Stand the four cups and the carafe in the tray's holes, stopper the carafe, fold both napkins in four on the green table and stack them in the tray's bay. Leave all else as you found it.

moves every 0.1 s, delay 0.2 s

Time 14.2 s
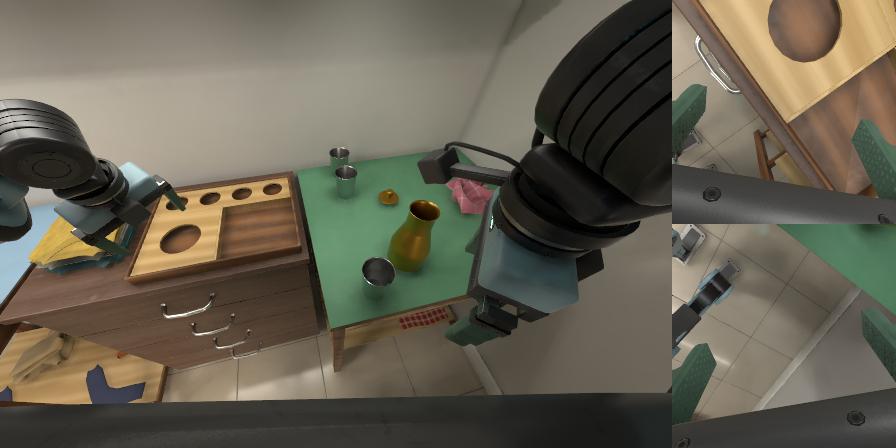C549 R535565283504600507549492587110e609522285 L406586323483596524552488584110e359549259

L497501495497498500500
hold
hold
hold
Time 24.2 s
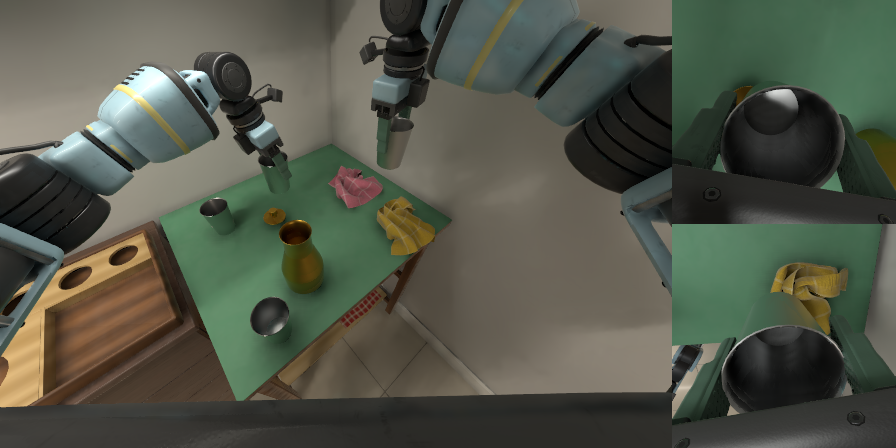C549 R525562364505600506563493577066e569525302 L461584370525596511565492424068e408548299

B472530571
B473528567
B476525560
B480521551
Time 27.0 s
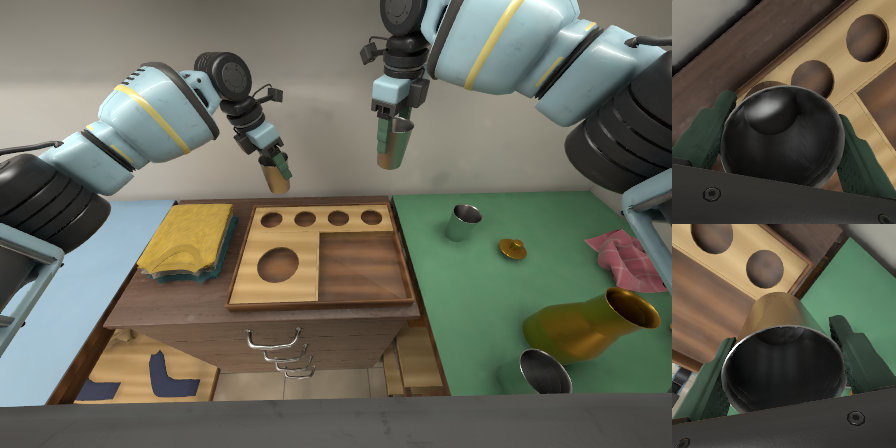C549 R525565365505600506563492577066e570527303 L463586369525596511565492424068e408549300

R495554500 L531528484500499500500
R495556499500499500500e503527502 L523527487
R495552500e500523501 L512525492
R496542500e500520500 L504525497
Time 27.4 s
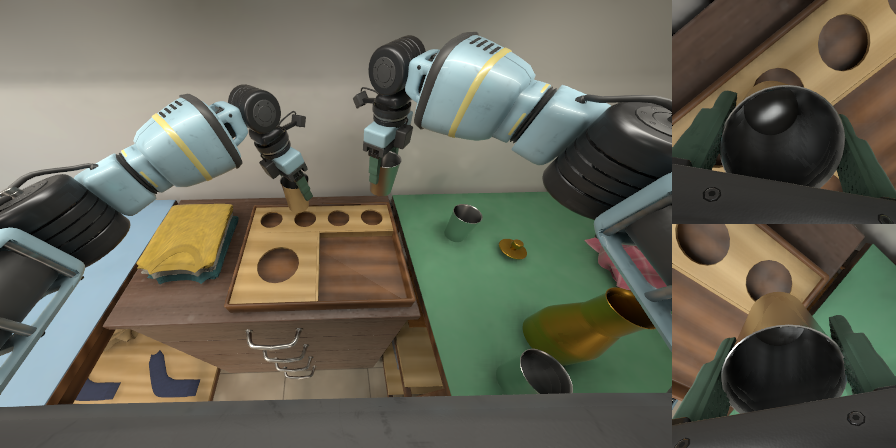C549 R523588365505600506562492578066e571538304 L475598363524596512566493425068e410556300

R498534500e500517499 L501526499
R499529500501499501500e501514500 L500524500
R500528499 L500521500
R501526499500500500500 L500514499
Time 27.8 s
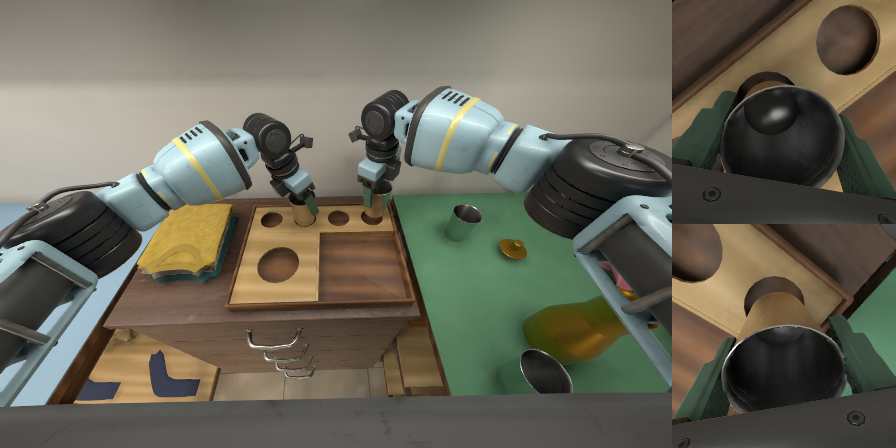C549 R522604365505600506562492578066e571546304 L476609362524596512566492425068e411562299

R500520500
R499512500
hold
hold
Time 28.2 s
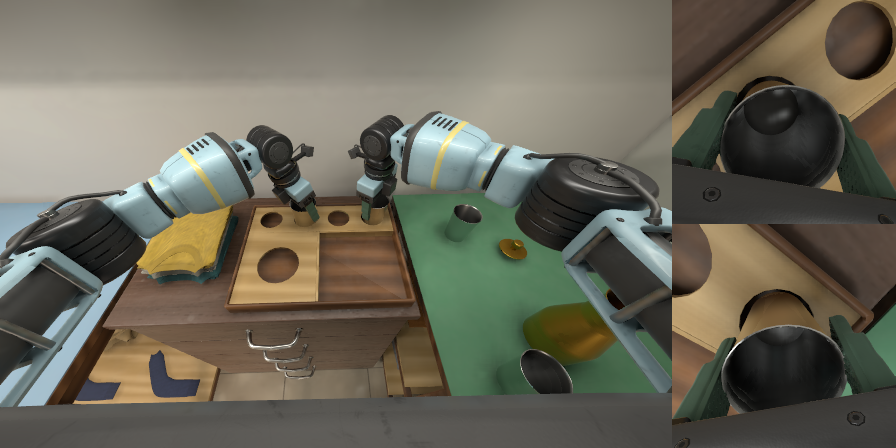C549 R522613365505600506562492578066e571551304 L476612362524596512566493425068e411563298

R500500499500500500520 L500500498499500500517
hold
hold
hold
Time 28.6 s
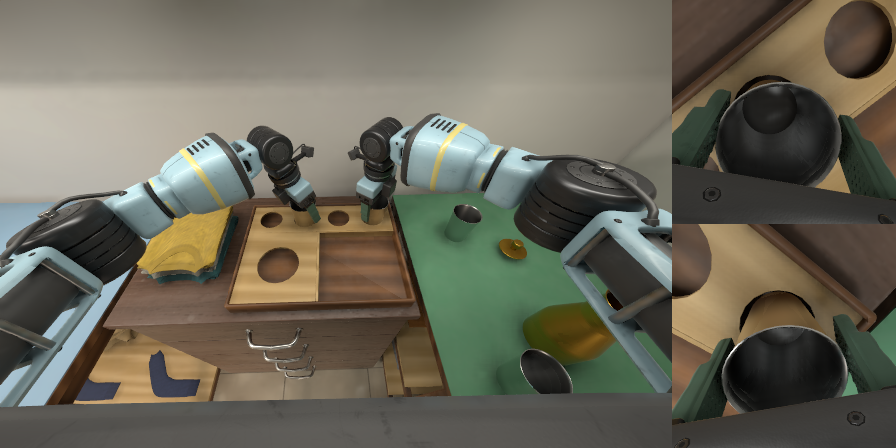C549 R522613365505600506562492578085e571551304 L476612362524596512566493425085e411563298

R500497500 L499497500
R499483499 L496484499
R499466497500499500500 L492470497500499500500
R498457492500496500500 L490461496500498500500e488479500
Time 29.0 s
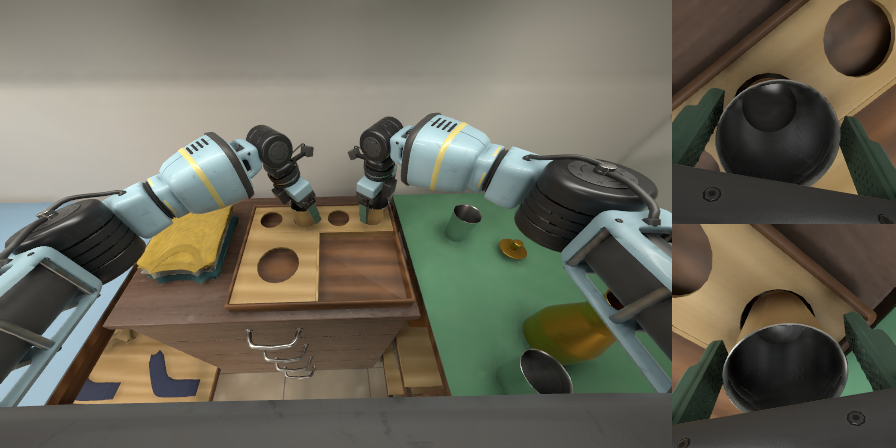C549 R522610364505600506562492578086e571550304 L475610361524596511566492425085e410562298

R499460483500492500503 L489462497500495500503
R501476468500483500500e526485495 L491475503500486500500
R503493454499475500500e535493491 L494492508499478500505
R503500447499471500500e536498489 L495501512500474500500
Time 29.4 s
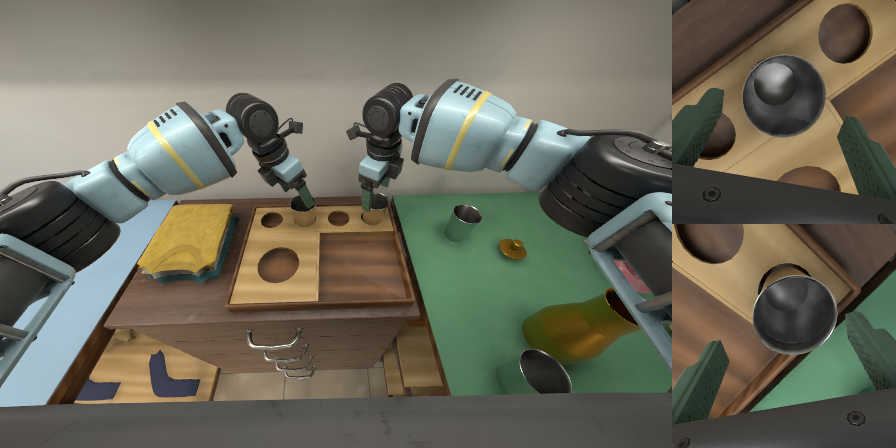C549 R522595356504600508550491586089e579542303 L471595361523596514574492433088e406555298

R503500445499469500503 L495502513500472500500
R503501444499469500500 L494503512500472500500
R503500445499469500500 L495502511500473500503
R503501445499469500500e522499489 L496502509500478501500
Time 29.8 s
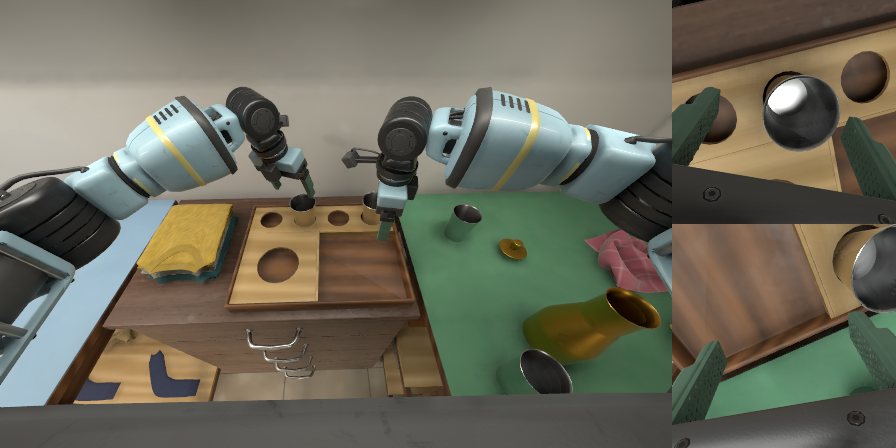C549 R523595333501600509507491599092e593541298 L469595366516596522595492469091e407555299

R502501447499470500503e519498490 L497502507500485501500
R502501456499475500500 L498501503501492500500
R501501468499482500500
R500501483499490500500 L500500500
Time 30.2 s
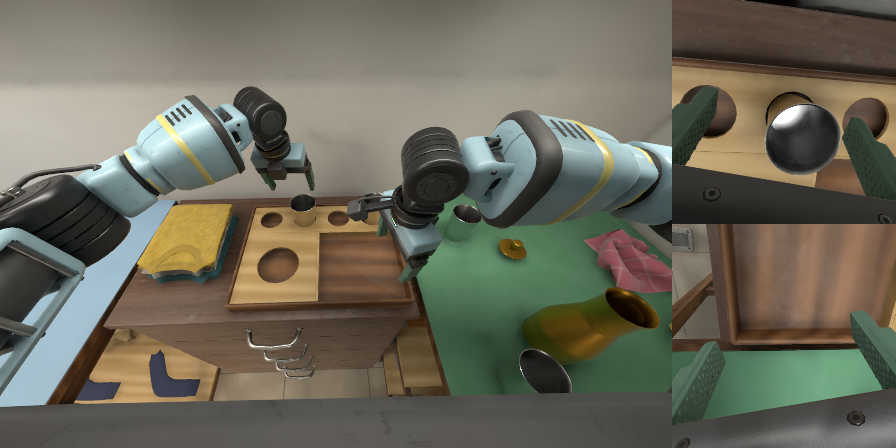C549 R524595311498600508464491593095e601542294 L467597369509596525599492493094e410555300

hold
hold
R500500500
L500500500
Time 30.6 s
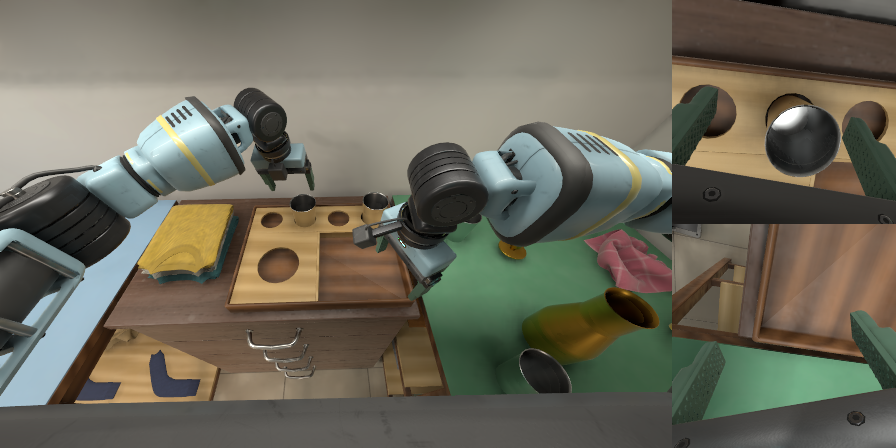C549 R524596307497600507456492590095e602542293 L467597369509596526599492493094e410555300

B500500494
B499500484
B499500471
B500500460
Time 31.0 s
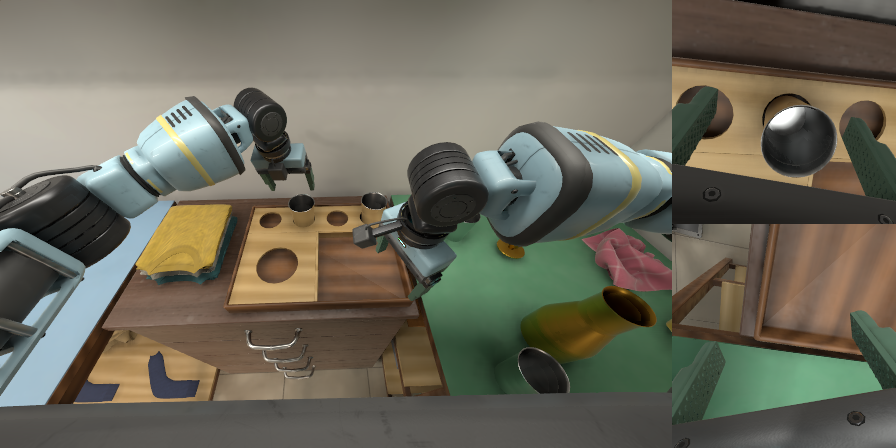C549 R524595306497600507456492590095e602542293 L467597369509596526599492493094e410555300

B500501449
B499501440
B499501433
B499501429
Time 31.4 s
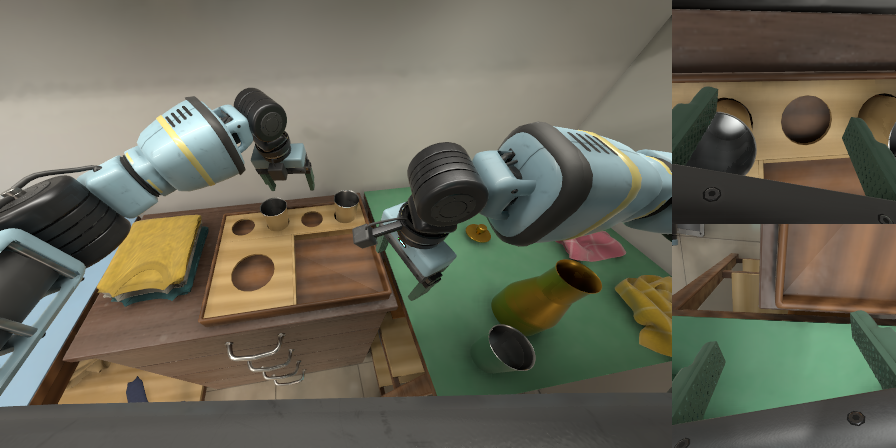C549 R524596306497600507457492590095e602542293 L467597369509596525599492493094e410555299

B499501426
B499500424
B499500425
B499501429
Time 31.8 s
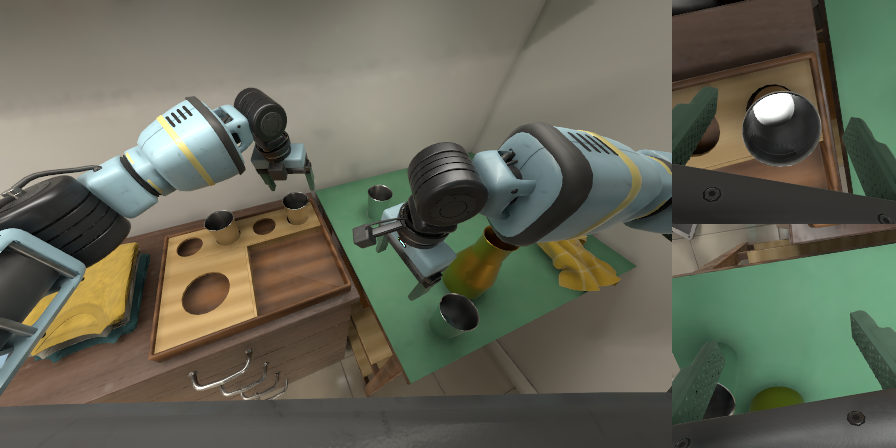C549 R524595306497600507456492590095e602542293 L467597369509596525599492493094e410555300

B499501435
B499501442
B499501451
B499500461
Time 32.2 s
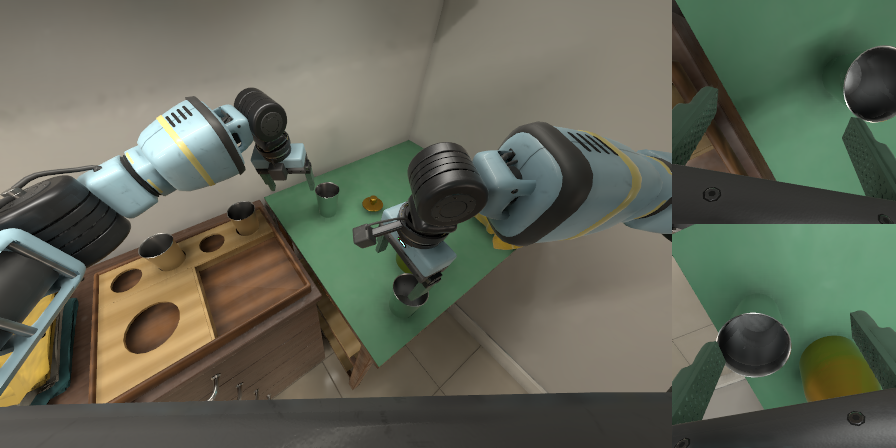C549 R524595306497600507456492590095e602542293 L467597369509596525599492493094e410555300

B500500472
B500500485
hold
hold
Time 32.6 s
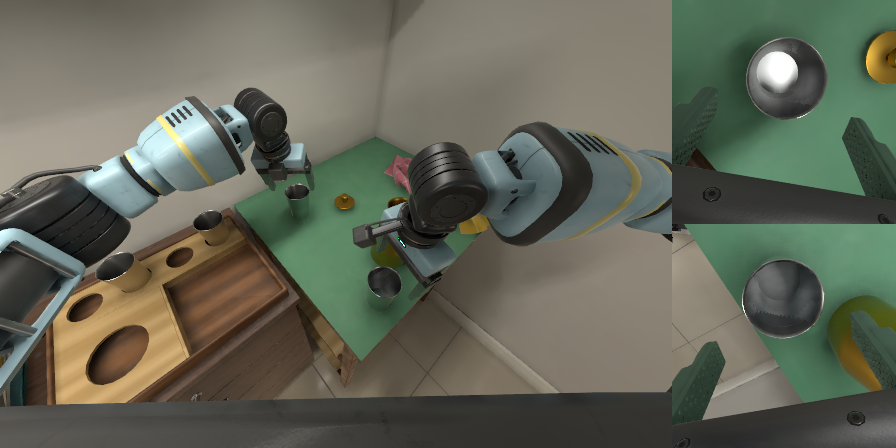C549 R524595306497600507456492590095e602542293 L467597369509596526599493493094e409555300

hold
hold
hold
R493513499 L501512507
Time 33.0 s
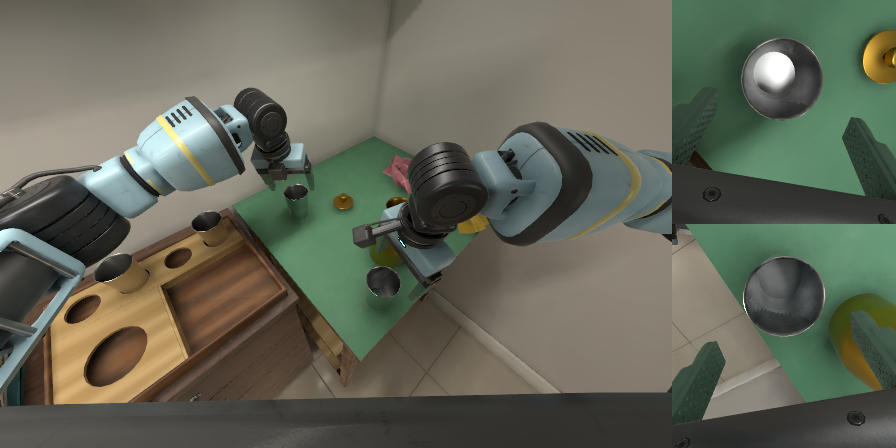C549 R524595306497600507456492590095e602542293 L467597369509596526599492493094e410555300

R487527498 L502524514
R489533499 L502531514
R493532501 L502530512
R496530501 L503527508500500500500
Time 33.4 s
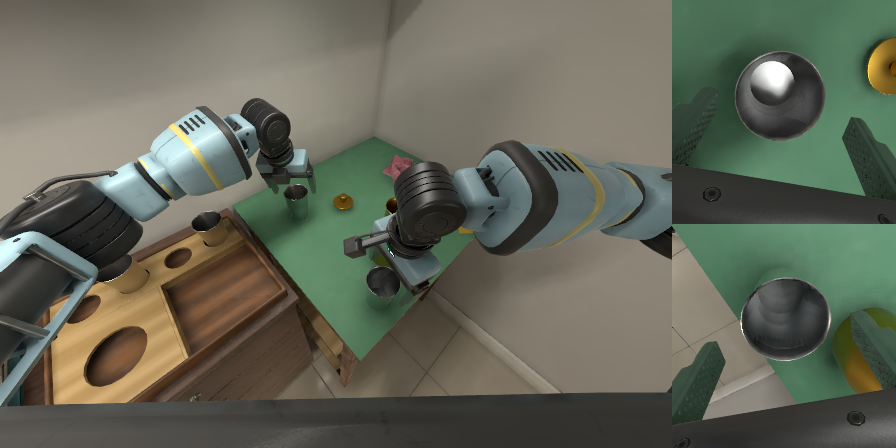C549 R520605306497600507456492590095e599547295 L468605374509596525599492493094e414558300

R498525501 L503523505
R500515500 L501513504
hold
hold
